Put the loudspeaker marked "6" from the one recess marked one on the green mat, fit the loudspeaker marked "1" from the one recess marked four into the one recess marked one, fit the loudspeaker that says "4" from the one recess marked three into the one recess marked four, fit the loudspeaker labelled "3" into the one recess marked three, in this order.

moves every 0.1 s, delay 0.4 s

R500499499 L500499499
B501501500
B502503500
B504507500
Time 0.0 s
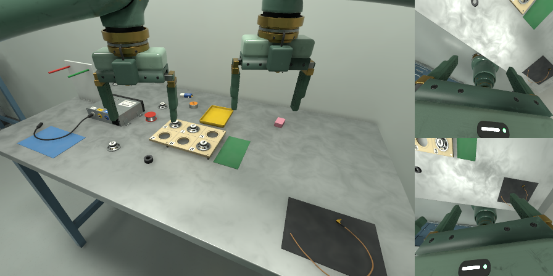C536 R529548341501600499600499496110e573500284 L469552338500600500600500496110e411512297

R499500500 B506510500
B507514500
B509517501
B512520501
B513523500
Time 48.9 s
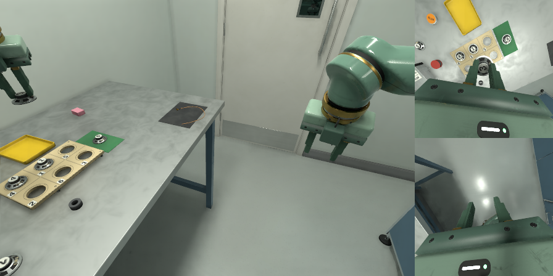C536 R565577338514596522585500448044e608515273 L388551367488597523589500545023e387523285

B512498500
B511498500
B509498500
B509498500
B508498500
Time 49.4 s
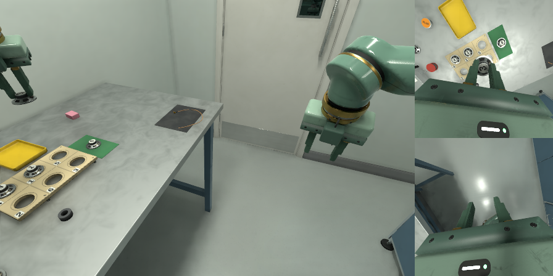C536 R565577338514597522585500448044e608515273 L388551367488597523589500545023e387523286

B507499500
B506499500
B505499500
B504499501
B503499500
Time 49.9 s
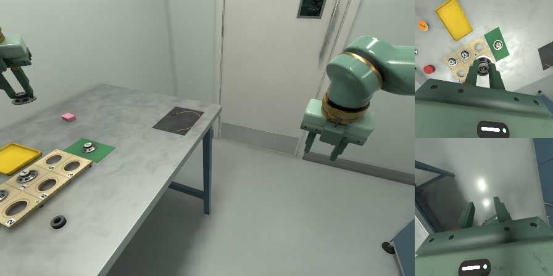C537 R565577338514597522585500448044e608515273 L388551367488597523589500545023e387523286

B502500500
hold
hold
hold
hold
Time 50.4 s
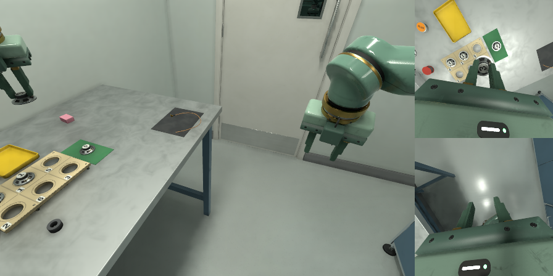C536 R565577338514596522585500448044e608515274 L388551367488597523589500545023e387523286

L502511499
L504524498
L506537496499500499500
L509545495497500498500
L510550495496500498500
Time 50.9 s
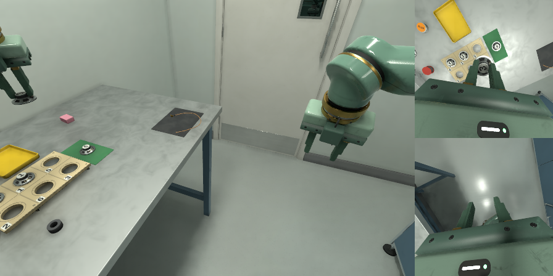C536 R565577338514596522585500448044e608515274 L388551367488597523589500545023e387523286

L510552495496500498500
L509550495497500498500
L509547495497500498500
L507541495497501498500
L505534497
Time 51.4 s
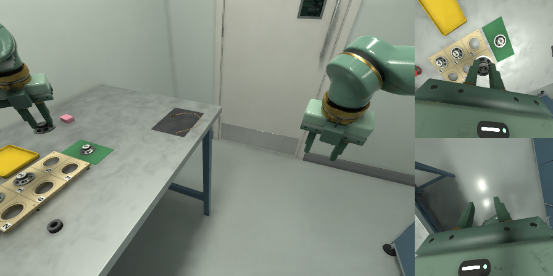C536 R565577338514597522585500448044e608515274 L392574365490598519589501546023e383532284

L503526498
L502519498
L501510499
hold
L500499499
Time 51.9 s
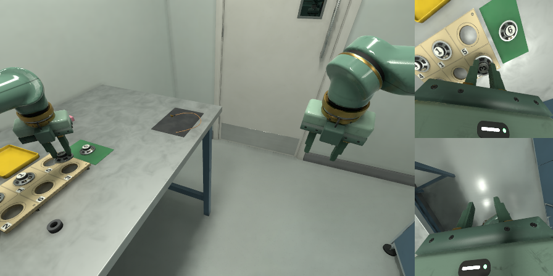C536 R565577338514596522585500448044e608515274 L396597363492599514589500545023e383542285

hold
L500500499
L501504498
L502507496
L501507497
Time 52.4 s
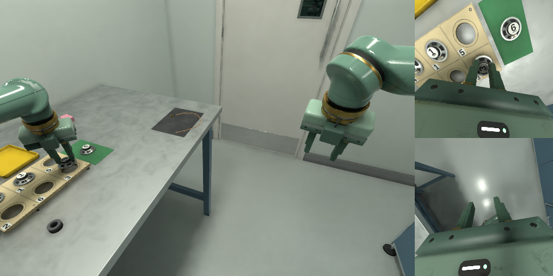C536 R565577338514596522585500448044e608515274 L396601363493599514589500545023e383544284

L500505499
L500503499
L500502499
L499500500
L499500501
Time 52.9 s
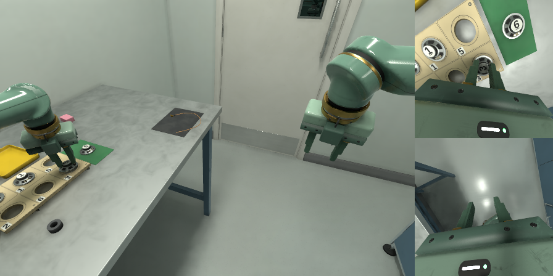C536 R565577338514596522585500448044e608515274 L397604362493599514589500545023e382545284

L499500502
L499500502502500501500
L499501501504500502500
L499501500505500502500
L499502500505500503500
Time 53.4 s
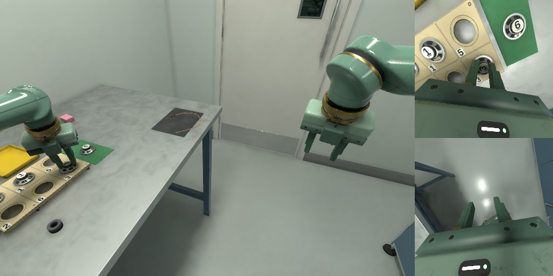C536 R565577338514596522585500448044e608515274 L396605362493599514589500545023e382545284

L500502499505500503500e494497493
hold
hold
hold
L500501500500500500520
